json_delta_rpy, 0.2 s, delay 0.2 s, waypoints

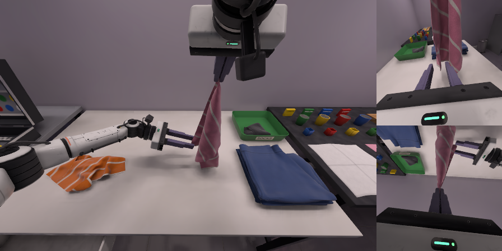R 494 -82 1264, 71 -11 -69, 15 99 0, 2. L 542 -12 955, 0 -95 -31, -100 0 0, 40. Base. Head 0 40. Camera 155 0 1377, 77 0 -64, 0 -100 0

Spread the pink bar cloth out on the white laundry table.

{"right": {"position": {"x": 0.1, "y": 0.3, "z": 0.3}, "grip": 0.04}, "left": {"position": {"x": -0.4, "y": -14.0, "z": -5.0}, "rotation": {"roll": 0.1, "pitch": 0.0, "yaw": 0.1}}, "base": {"forward": 0.4, "left": 0.1, "turn_left": 0.0}, "head": {"pan": 0.2, "tilt": 0.0}}
